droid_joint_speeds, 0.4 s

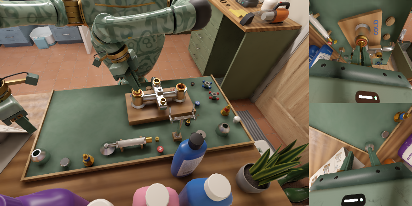R joints 122 45 -111 75 -108 108 -138, 578 -337 1035, 0 1 -100, 76 64 1, 43. L joints 117 0 -96 88 -131 131 -77, 460 0 1033, 15 34 -93, -91 41 0, 7. Torso joints 280. Base. Camera 892 -19 1440, -63 13 -76, 17 98 3

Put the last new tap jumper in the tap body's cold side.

[0.00, 0.00, 0.00, 0.00, 0.00, 0.00, 0.00, 0.61, -0.08, 0.00, -0.03, 0.03, -0.03, -0.06, 0.07, 1.00, 0.000, 0.000, 0.000, 0.000]
